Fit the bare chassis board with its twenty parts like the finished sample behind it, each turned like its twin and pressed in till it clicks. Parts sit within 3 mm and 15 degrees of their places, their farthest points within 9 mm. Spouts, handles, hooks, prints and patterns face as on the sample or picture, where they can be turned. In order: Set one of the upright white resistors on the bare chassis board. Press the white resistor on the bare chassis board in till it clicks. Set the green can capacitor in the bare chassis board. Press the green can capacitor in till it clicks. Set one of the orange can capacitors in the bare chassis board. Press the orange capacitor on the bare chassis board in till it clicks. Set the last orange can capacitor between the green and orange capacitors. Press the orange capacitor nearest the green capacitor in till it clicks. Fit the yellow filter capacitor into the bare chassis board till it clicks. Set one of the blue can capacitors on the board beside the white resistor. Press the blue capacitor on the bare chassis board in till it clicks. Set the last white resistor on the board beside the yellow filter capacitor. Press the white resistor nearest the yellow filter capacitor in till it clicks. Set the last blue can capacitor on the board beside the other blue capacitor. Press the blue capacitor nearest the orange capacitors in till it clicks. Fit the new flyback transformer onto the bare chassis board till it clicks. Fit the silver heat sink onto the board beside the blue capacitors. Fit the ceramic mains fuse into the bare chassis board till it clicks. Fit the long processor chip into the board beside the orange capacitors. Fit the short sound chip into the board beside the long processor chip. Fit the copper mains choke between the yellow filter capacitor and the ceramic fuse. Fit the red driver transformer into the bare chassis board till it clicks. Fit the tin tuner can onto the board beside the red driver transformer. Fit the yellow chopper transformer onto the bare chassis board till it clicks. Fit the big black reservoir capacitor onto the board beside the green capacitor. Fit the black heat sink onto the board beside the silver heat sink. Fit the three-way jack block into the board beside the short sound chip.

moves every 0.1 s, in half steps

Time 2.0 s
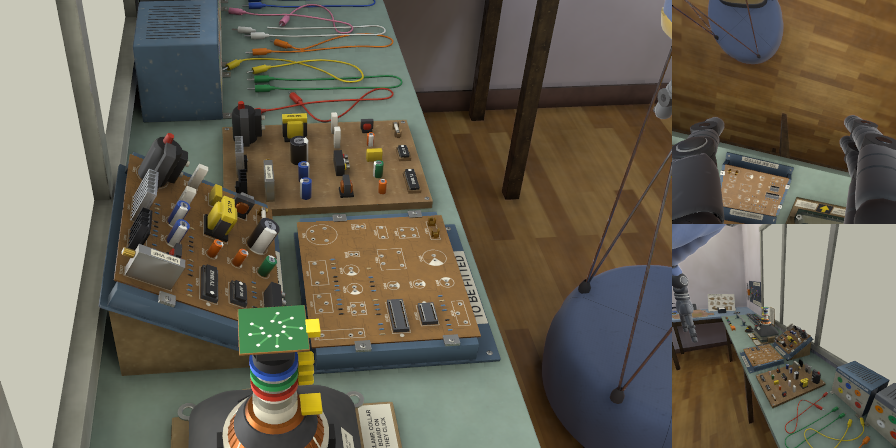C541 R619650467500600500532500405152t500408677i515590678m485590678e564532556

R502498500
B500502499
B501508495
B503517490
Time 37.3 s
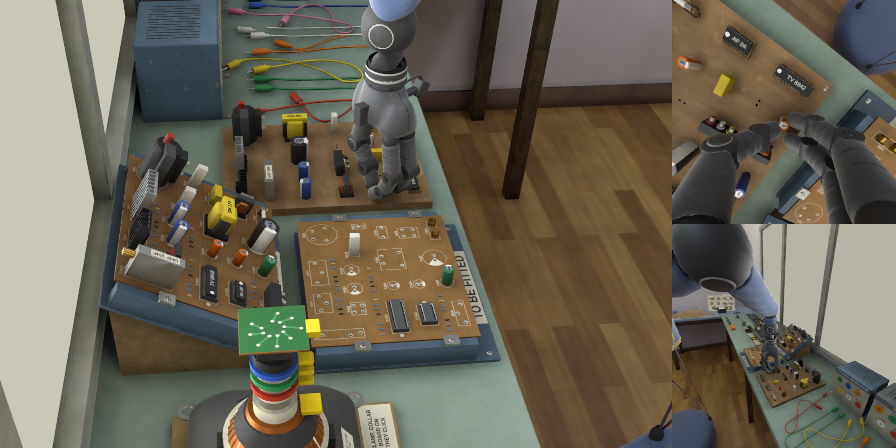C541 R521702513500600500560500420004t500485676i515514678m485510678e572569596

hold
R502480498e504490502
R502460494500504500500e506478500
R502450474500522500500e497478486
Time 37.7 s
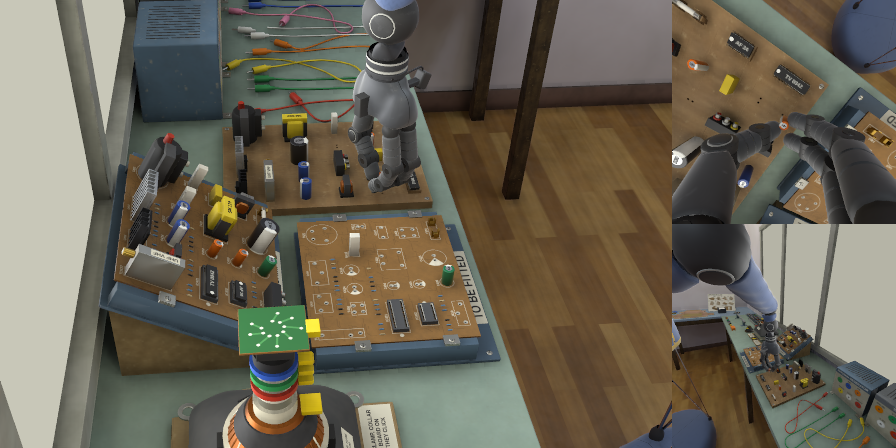C541 R521698513500600500559500419004t500485677i515514678m485510678e573566596

R503452450500544500500
R502468428500564500500
R503484418500576500500e463516450
R503494414500580500500e461520446
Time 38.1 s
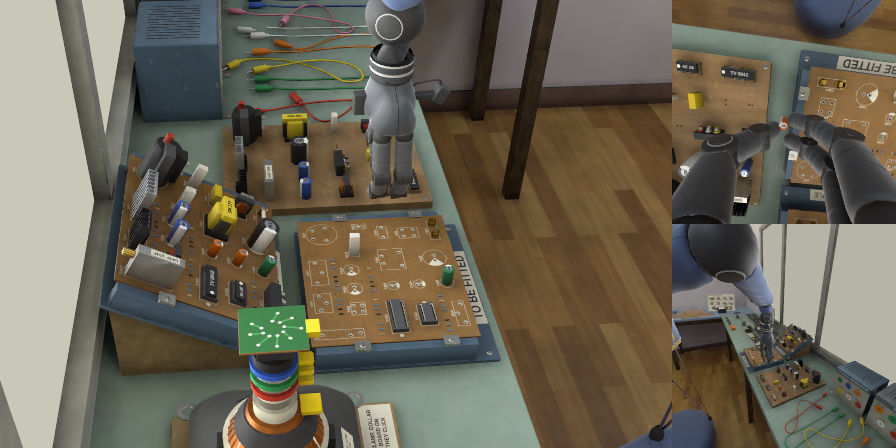C541 R521691496500600500510500400004t500485677i515514678m485510678e568565588

R503494412500580500500e461524444
R505496412500580500500e460528440
R505496414500582500500e462528438
R503496412500582500500e464526438
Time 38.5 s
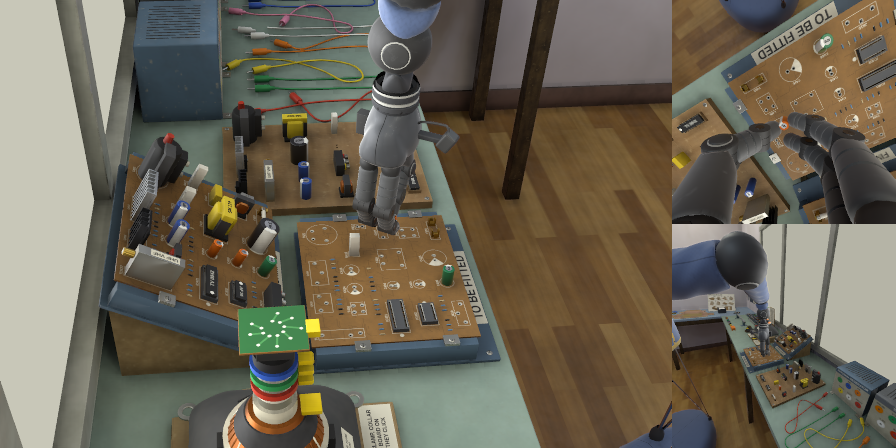C541 R522690480500600500457500410004t500485677i515514678m485510678e559570574

R503496414500580500500e468520440
R505498416498574500500e476484427
R505502422498566502500e481458419
R505510444500542502500e487474441
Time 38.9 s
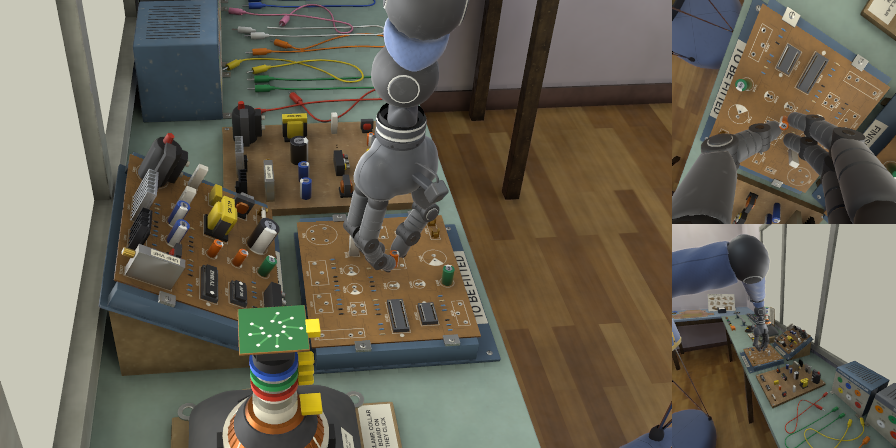C541 R523691459500600500413500450004t500485677i515514678m485510678e553566557

R502518466500518500500
R499512486
hold
R502498500
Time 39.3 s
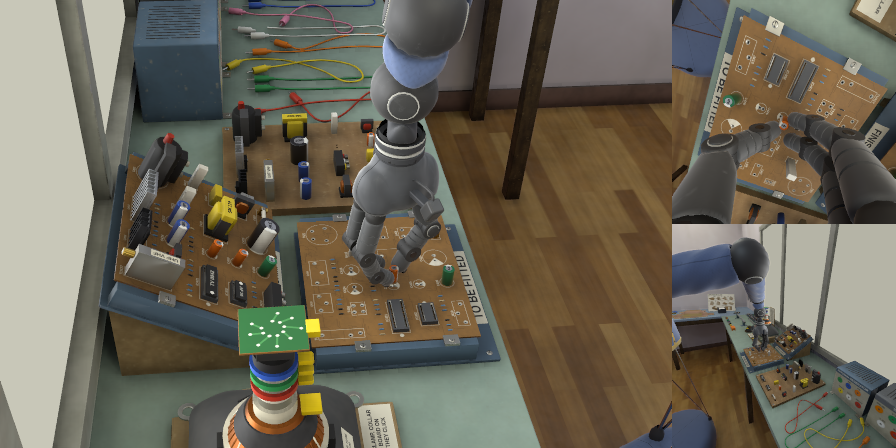C541 R522694457500600500411500454004t500485677i515514678m485510678e552567553

hold
hold
R504502498
R504504500
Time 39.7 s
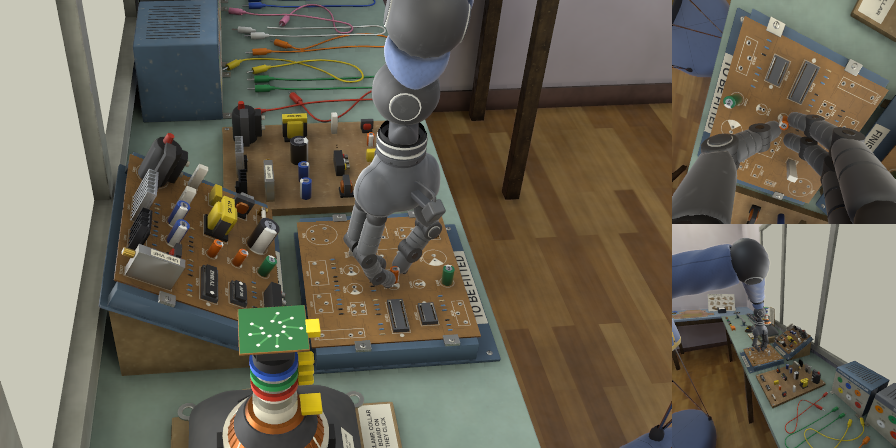C541 R523694457500600500411500454004t500485677i515514678m485510678e552567553

R504506500
R502506500
R502506498
R502504498
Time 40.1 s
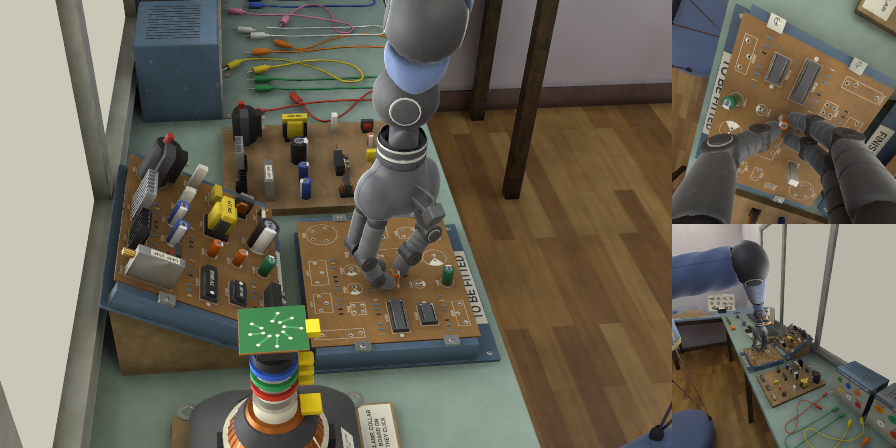C541 R523696457500600500411500454004t500485677i515514678m485510678e551569553

hold
hold
hold
R502498498i500499500
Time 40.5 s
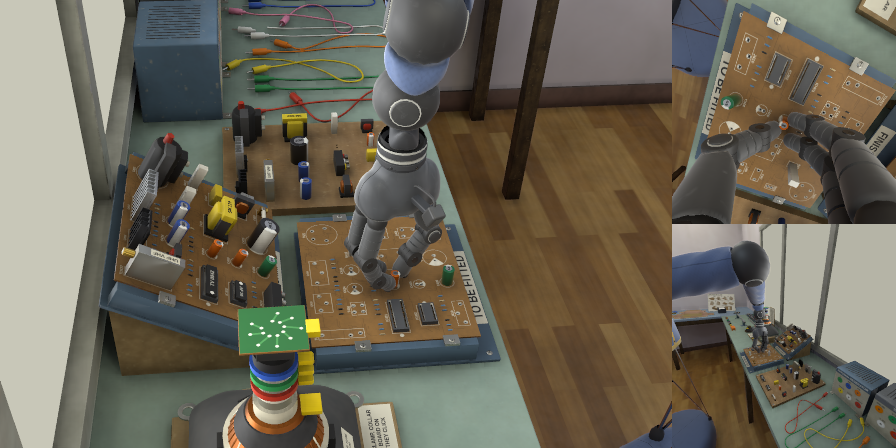C541 R523696457500600500411500454004t500485677i515514678m485510678e551569553

Rt500499500i500499500
Rt500498500i500502500m500502500
Rt500497500i500503500m500503500
Rt500496500i500504500m500505500
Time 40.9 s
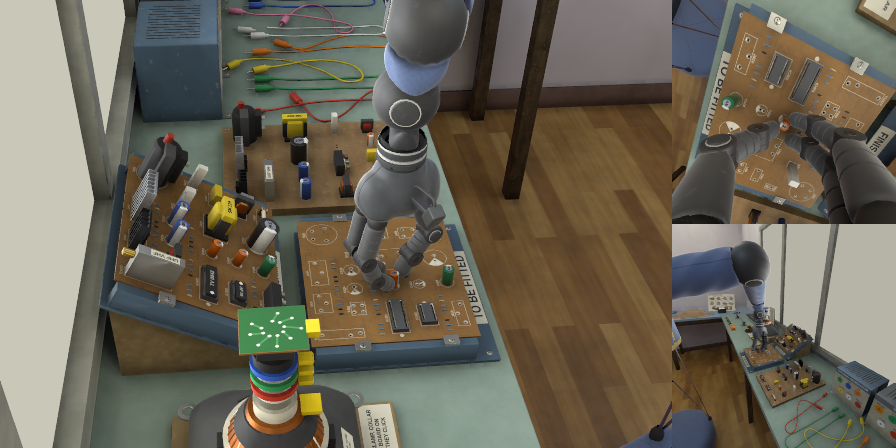C541 R523696457500600500411500454009t500482677i515516678m485512678e551569553

Rt500496500i500504500m500507500
hold
Rm500504500
hold
hold
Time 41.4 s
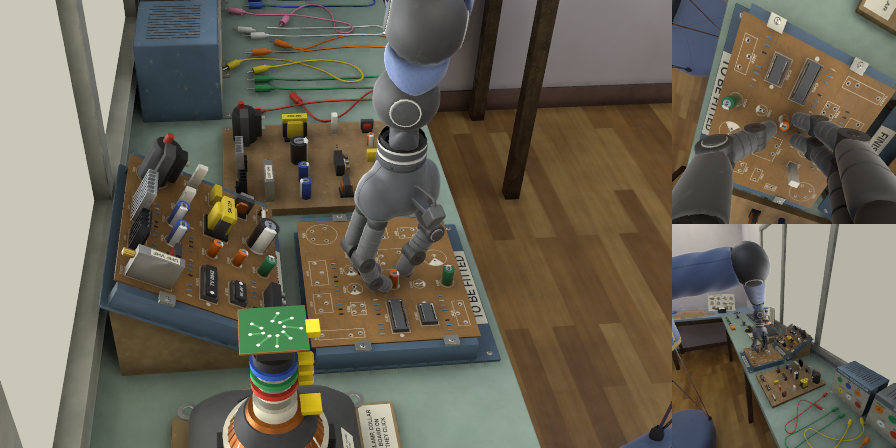C541 R523696457500600500411500454017t500479677i515519678m485519678e551569553

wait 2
R502494498
R502486498
R502480500
R504480502
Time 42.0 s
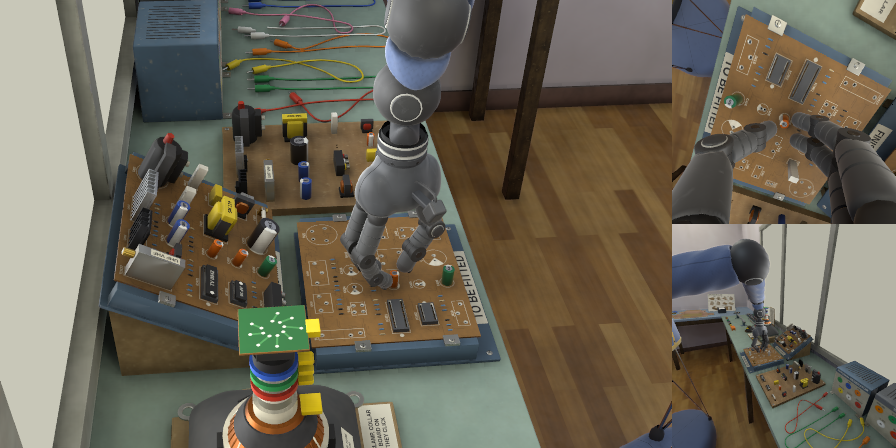C541 R523694457500600500411500454017t500479677i515519678m485519678e552568554

R508482504
R511484509
R513490511
R511498511
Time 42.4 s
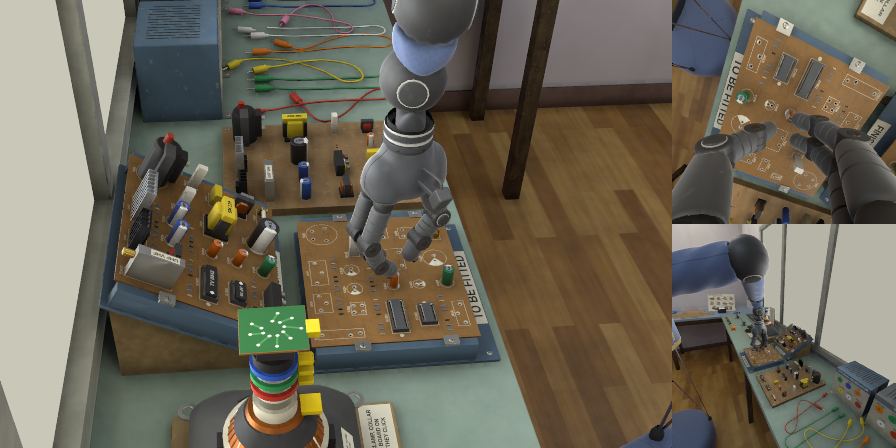C541 R525691459500600500411500454017t500479677i515519678m485519678e553566556

R506502508e502500508
R504506502e500500502
R500510496
R498514496
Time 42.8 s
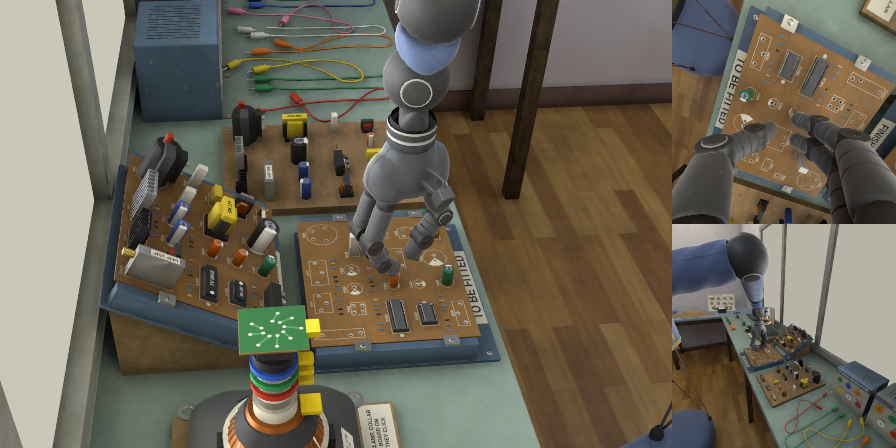C541 R526692461500600500411500454017t500479677i515519677m485519678e553566557

R500518496i500502502
R500522498i500504503
R502524498i500506504
R504524500i500508506
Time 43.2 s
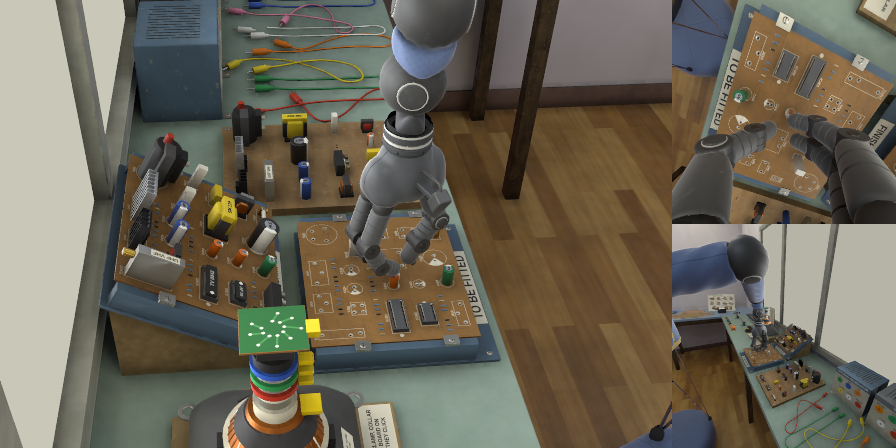C541 R524693460499600499411499454015t500479677i515514674m485519678e553567557

Ri500510507
Ri500512508
Ri500513508
Ri500515509
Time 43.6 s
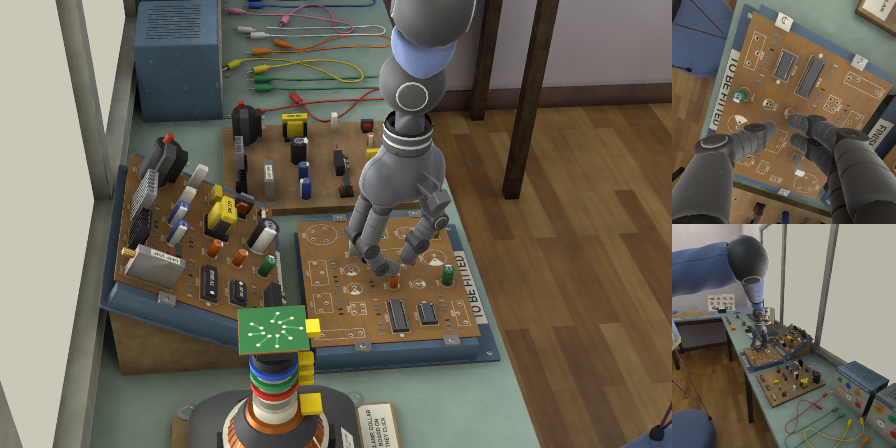C541 R524693460499600498411499454014t500479677i515513674m485519678e553567558

R506524500504500498500i500516509
R506516500t500499500i500519510m500502501
R506502500i500520510
R504490506i500521509m500501500
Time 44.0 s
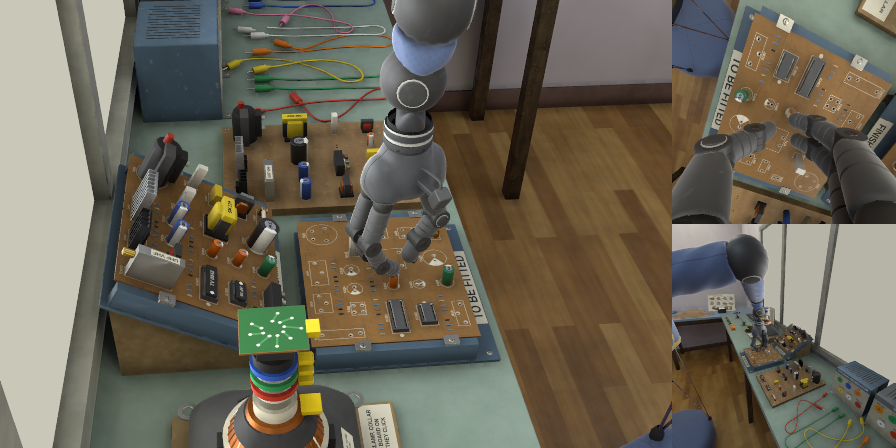C541 R525692460500600499411499454017t500478677i515516678m485520678e553567558

R501482514i500521507
R498482534i500517504
R498486562502498500500i500494496e521486549
R497494588500494500500i500487494e530490568
